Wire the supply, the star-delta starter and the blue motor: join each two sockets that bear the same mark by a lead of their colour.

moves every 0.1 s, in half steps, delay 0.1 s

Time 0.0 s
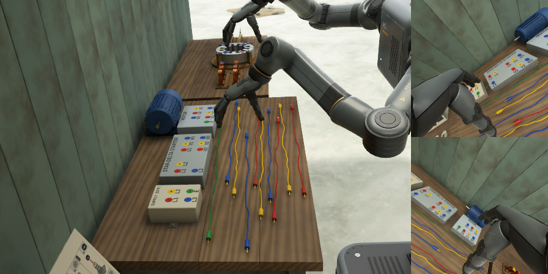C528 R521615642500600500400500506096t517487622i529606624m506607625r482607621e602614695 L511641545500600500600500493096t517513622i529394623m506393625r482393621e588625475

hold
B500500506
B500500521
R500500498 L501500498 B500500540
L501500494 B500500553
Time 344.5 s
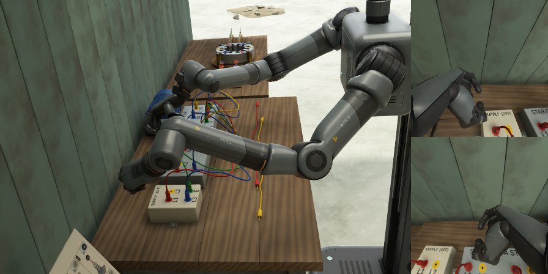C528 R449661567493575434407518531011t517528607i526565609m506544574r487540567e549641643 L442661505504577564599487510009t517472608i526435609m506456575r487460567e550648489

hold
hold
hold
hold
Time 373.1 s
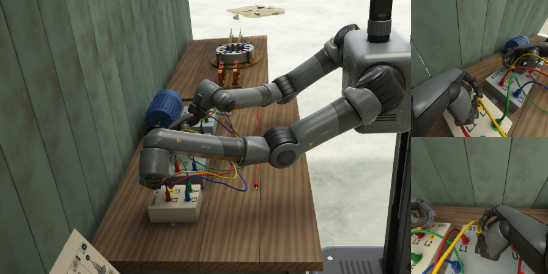C528 R460679566495577436404514524000t516540607i525562608m506545563r486542556e556665644 L455679527544577547583486445000t506461605i524449609m506455563r486457556e535653517

hold
hold
R502508500503500497500 L500502502498500499500
R503512497509500494500 L502502501495500495500
R503512497511500493500 L503502503488498491500
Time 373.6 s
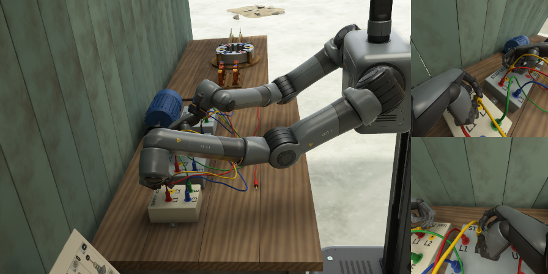C528 R460680566496577437404514524000t516540607i525562608m506545563r486542556e555665644 L455679527544577546583485446000t506461605i524449609m506455563r486457556e535653517

R503512497509500494500 L503504503482498486500t515477487i499521482
R502510500507500496500 L505504505479498482500
R502506500505500497500 L507504504477496481500t515479488i499519484
R500506500 L506504507477496481500t515483492i499516488
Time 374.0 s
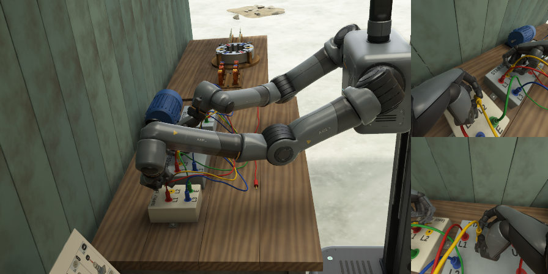C528 R461683565500582442405517525000t516540607i525562608m506545563r486542556e554663642 L456680528551577538581471450000t505459605i524450608m506455563r486457556e534651518

R500508500 L506504507477498481500t517481491i499515488
R500508500 L506504507475498481500t508493498i500503500r500499499
R500508500 L506504507475496481500t506494499i500502501
L505504505477496483500t507491496i500504498r500499500
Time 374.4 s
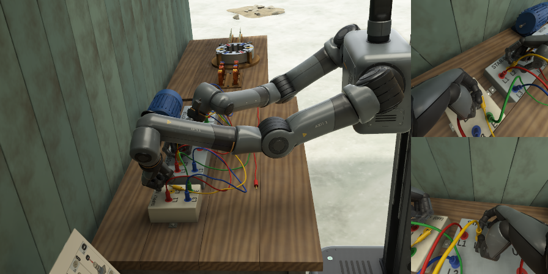C528 R461684565500582443405518525000t516540607i525562608m506545563r486542556e554664642 L458680528562575525577451459000t513447601i523464600m506455563r486457556e532646520

Lt504510505i501486508m500501503r500501503
L502500500m500501506r500503506
L502500500500500500500m500501508r500503507
Lm500501507r500502506
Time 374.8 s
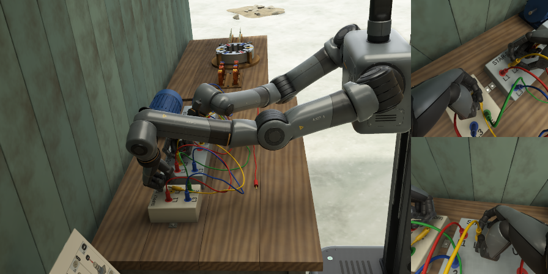C528 R461685566500582443405518525000t516540607i525562608m506545563r486542556e554664642 L459681529567572519573441466000t514449604i524458604m506456566r487458558e531642521

Lt503509504m500500505r500501505
Lt502509504i501491505m500500503r500500503
Li501490505m500500502r500500502
Lt501509503m500500502
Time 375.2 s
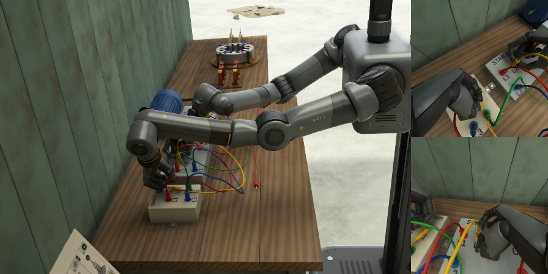C528 R461685566500582443405518525000t516540607i525562608m506545563r486542556e554664642 L459681529567572519573441466000t514450604i524458604m506456573r487460565e531642521

hold
Lt500510503i501489505
hold
hold
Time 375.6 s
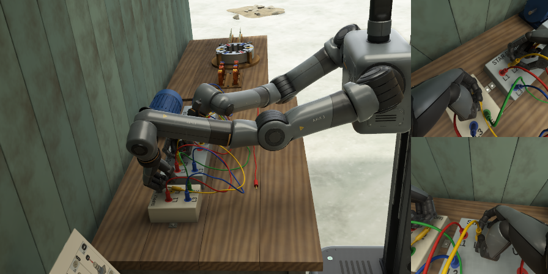C528 R461685566500582443405518525000t516540607i525562608m506545563r486542556e554664642 L459681529567572519573441466000t513451604i524457604m506457574r487460566e531642521

Lt500508503i501491505
Lt500505501i500494503
Lt501499499i500501500m500500498r500500498
R500502500 Lt503488493i499511492m500500497r500500497
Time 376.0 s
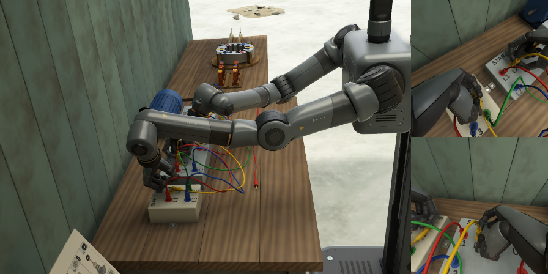C528 R461685566500582443405518525000t516540607i525562608m506545563r486542556e554664642 L459681529567572519573441466000t513460607i524447609m506456575r487460566e531642521

R500504500 Lt506481488i499518486m500500497r500500497
R500506500 Lt506480487i499518485m500500497r500500497
R500508500 Lt504488493i499511492m500500497r500500497
R500508500 Lt500511506i501489508m500500497r500500497
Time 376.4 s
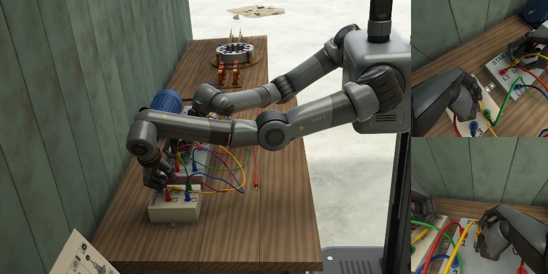C528 R461685566500582443405517525000t516540607i525562608m506545563r486542556e554664642 L459681529567572519573441466000t513450601i524458602m506456571r487460563e531642521

R500508500 Li501487509r500499499
Lm500500502r500499502
Lm500500504r500500504
Lt501500499i500501499m500500503r500500502
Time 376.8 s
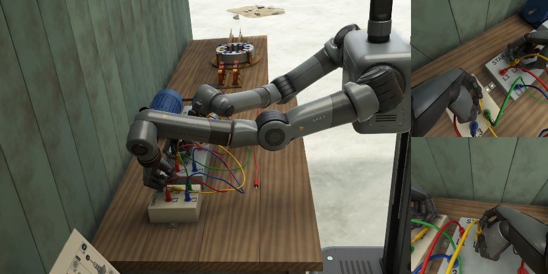C528 R461686566500582443405517525000t516540607i525562608m506545563r486542556e554664642 L459681529567572519573441466000t513458606i524448609m506456569r487459561e531642521

Lt502488493i499511492m500501500
Rt504516491i499485492 Lt505480487i499519485m500500497r500499498
R500502500t501504498i500496498 Lt506480487i499518485r500500497
R500498500498500500500t500499500i500501500 Lt504488493i499511492m500500497r500500497
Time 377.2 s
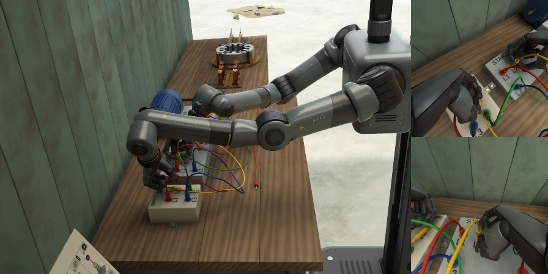C528 R461686566500582443405517525000t516540607i525562608m506545563r486542556e554664642 L459681529567572519573441466000t513454603i524453605m506457570r487459563e531642521

R498486500495500503500t500498500i500502500 Lt501511507i501488509m500500497r500500497
R496474501491500506500t500498500 Lt500512507m500501500r500500501
R496468501488500509500 Li501489507m500500503r500500503
R496474501490500509500t500499500i500499500 Lt500509504m500500505r500501505
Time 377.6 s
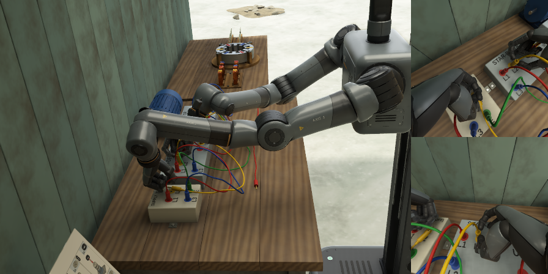C528 R460683566498580440404516524000t515538608i526564608m506545563r486542556e555665642 L459681529567572519573441466000t513452603i524454606m506456567r487459560e531642521

R496486501493500504500i500498500 Lt501502501i500499500
R498496500t501496500i500497500m500499503r500499503 Lt502493496i500507495m500500501r500500501
R500500500500500500500 Lt504483490i499515488m500500498r500499498
Rt501496500m500499504r500499504 Lt506478485i499520484m500500497r500500497
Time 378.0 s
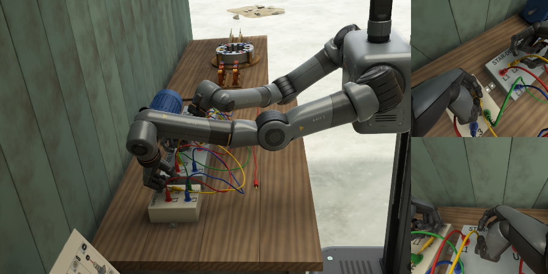C528 R459679566495576436404514523001t515537608i525562608m506545564r487542557e556666643 L459681529567572519573441466000t513458606i524449608m506456572r487460564e531642521

Rt501497500m500500506r500499505 Lt505484490i499514489m500500497r500500497
Rm500500506r500499505 Lt501510506i501491507m500500497r500500497
Rm500500506r500499505 Lt500512507i501487509m500500498r500499498
Lm500500502r500500502
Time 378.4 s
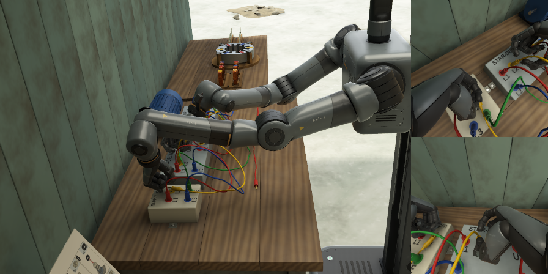C528 R459679566495577436404514523004t517532608i525561608m506544571r487541563e556666643 L459681529567572519573441466000t513449601i524458602m506456568r487459561e531642521

Rr500500502 Lt500509504m500500505r500500504
Rm500500501 Lt501502500i500499500
Rt500505500i499496501m500500501r500500501 Lt502491495i499509494m500500501r500500501
Lt505481488i499517487m500500498r500500498
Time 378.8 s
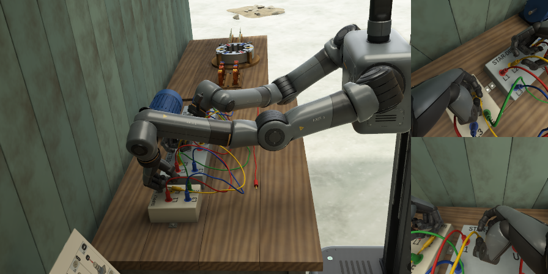C528 R459679566495577436404514523004t517532608i525561608m506544574r487540566e556666643 L459681529567572519573441466000t513460607i524447609m506456572r487459563e531642521

R500502500i499495500 Lt506479486i499519484m500500497r500500497
Rt500503500i499494500 Lt505486491i499513490m500500497
Rt500503500 Lt501511507i501489508m500500497r500500497
Rt500503500i499495500 Lt500512507i501487509m500501499r500499500
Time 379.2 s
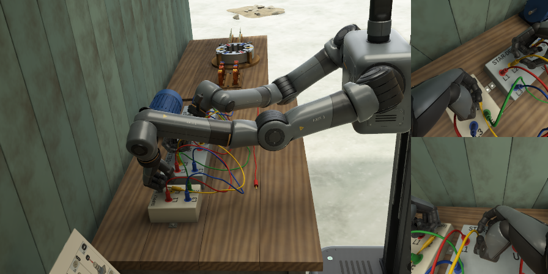C528 R459680566495577436404514523000t517537608i525555609m506544575r487540567e556666643 L459681529567572519573441466000t513448600i524460600m506455569r487459561e531642521

Rt501504498i500495497 Lm500501503r500500503
Rt503516490i499484488m500500497r500500498 Lt500509504m500500505r500501505
R500504500t505526482i498476479r500500497 Lt501503501i500498501
R500508500t506529479i498474476m500500497 Lt502491495i499509494m500500501r500500501
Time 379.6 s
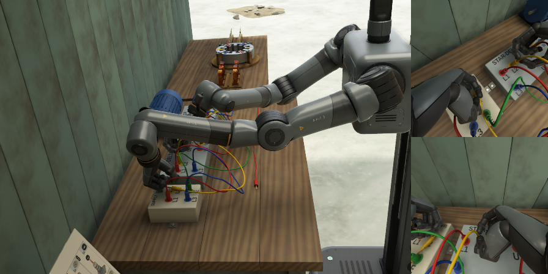C528 R459680566495577436404514523000t517537608i524553610m506544574r487540566e556666643 L459681529567572519573441466000t513459606i524447609m506457571r487459563e531642521

R500516500m500500497r500500497 Lt505481488i499517487m500500497r500499498
R500528500t509529479i498474476m500500497r500500497 Lt506478485i499519484r500500497
R500536502i498473475m500500497 Lt505486491i499513490m500500497r500500497
R497542505i498475477m500500497r500500497 Lt501511506i501490507m500500497r500500497
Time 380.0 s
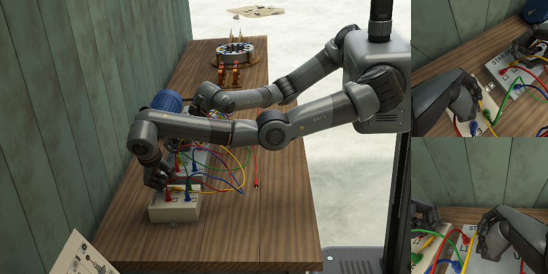C528 R460681565495576435404513523000t514540607i524551609m506544570r487540562e556666643 L459681529567572519573441466000t513449601i524457602m506456569r487459562e531642521

R497542505t509526482m500500497 Lt500512507i501487509m500500499r500499499
Rm500500497r500501497 Lt500511506m500500503r500500502
Rm500500497 Lt500509504m500500505r500501504
Ri498476478r500501498 Lt501503501i500498501
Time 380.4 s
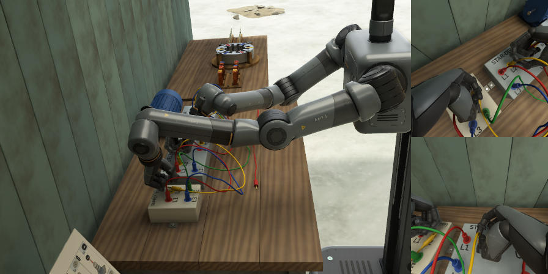C528 R460682565494576435403512523000t513540606i524551608m506544566r487540559e557667643 L460680529567572519573441466000t512456605i524450608m506456568r487459561e531642521

Lt502491495i499509494m500500501r500500501
R497530505t508524484i498478481 Lt505481489i499517487m500500497r500499498
R498512500t506512493i499490491m500500504r500500504 Lt506479486i499519484r500500497
R498502500t504497500i500505499m500500509r500499505 Lt505486491i499513490m500500497r500500497
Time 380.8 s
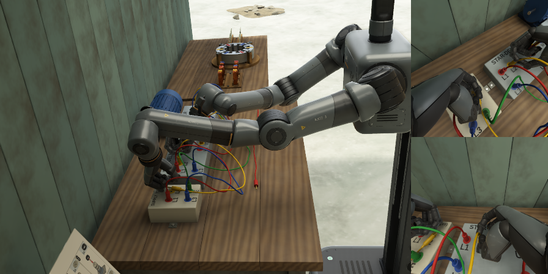C528 R460681565494576435403512523000t513540606i524551608m506544564r487541557e556667643 L460680529567572519573441466000t513454604i524452606m506456571r487459563e531642521

R500500500t504491502i501511501m500500509r500499506 Lt501511506i501490507m500500497r500500497
Rt504490502i501512501r500500506 Lt500512507i501487509m500501499r500499500
R500498502t503491502i501510501m500500503r500500505 L502498500t500511506m500501503r500500503
R499498504t500497501i500503501r500500503 Lm500500505r500500505
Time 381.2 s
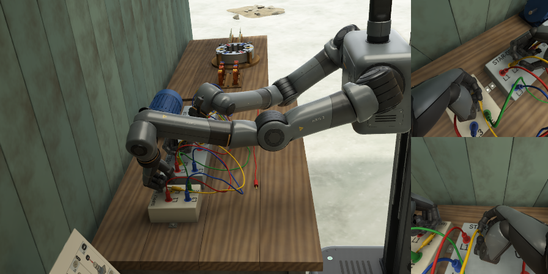C528 R460682565496577436404514523002t517533607i525560609m506544574r487540564e556667643 L459681529567572519573441466000t513452603i524454605m506456567r487459560e531642522

R497500505i500499500 Lt501503501i500498501r500501503
Rt499502500 Lt502491495i499509494m500500501
Lt505481489i499518487m500500497r500500498
Ri500499500 Lt506479486i499519484r500500497
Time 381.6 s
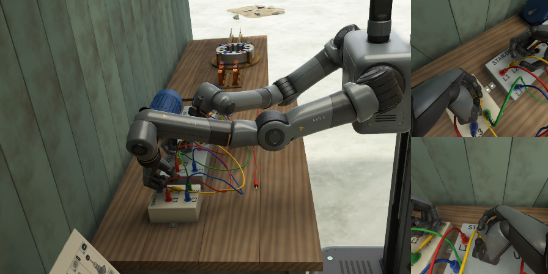C528 R459682566495577436404514523006t517530608i525562609m506544575r487540567e556667643 L459681529567572519573441466000t513458606i524449608m506456572r487460564e531642521

Lt505486491i499513490m500500497
Lt501511506i501489507m500500497r500500497
Lt500512507m500501500r500499500
Lt500511506i501489507m500500503r500500502
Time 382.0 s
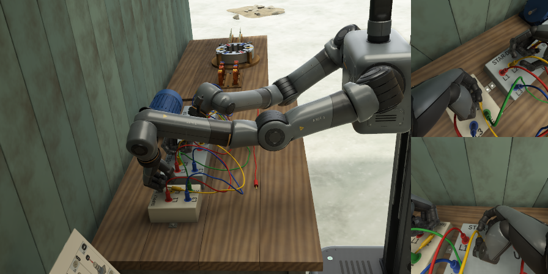C528 R459681565495577436404514523004t517532608i525561609m506544575r487540567e556667643 L459681529567572519573441466000t513449601i524458602m506456568r487460561e531642521

Lt500509504m500500505r500500504
Lt501503501i500498501
L500498500t501500500m500500501
L500490500t501504500i500496500m500500501r500500501
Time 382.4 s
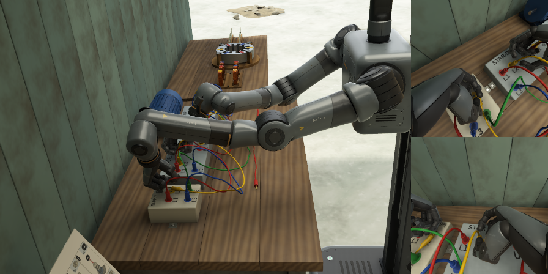C528 R459682565495577436404514523004t517532608i525561609m506544575r487540567e556667643 L459681529567572519573441466000t513460607i524447609m506456572r487459564e531642521

L500480500t502511501i501490501m500500502r500500502
L500466500501504504500t502513501i501487500m500500503r500500503
L502456501502514510500i501491500
L502452501506526519500
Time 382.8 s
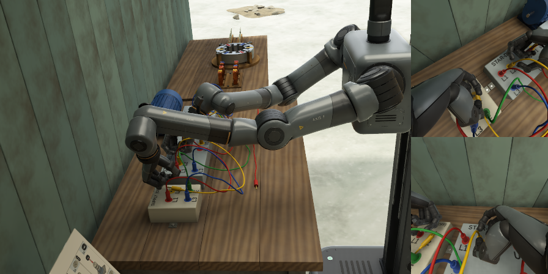C528 R459682565495577436404514523004t517532608i525561609m506544575r487540567e556667643 L459677529566572518573442465004t515468607i525439609m506456574r487459566e530641521

L502460501510536524500t501501500i500499500
L504472501510540526500
L504484501511542528500e510526483
L504494499511542528500t501500500i500501500
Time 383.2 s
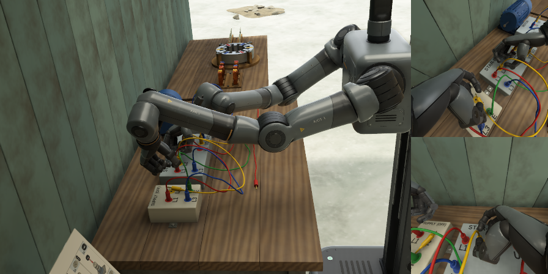C528 R460682565495577436404514523004t517532608i525561609m506544575r487540567e556667643 L459668529556582508571457444010t516472607i526435609m506456575r487459567e531644521

R500498500 L505498497511540528500
L506498499511540530500
L506498499511540530500
L505498497511540528500
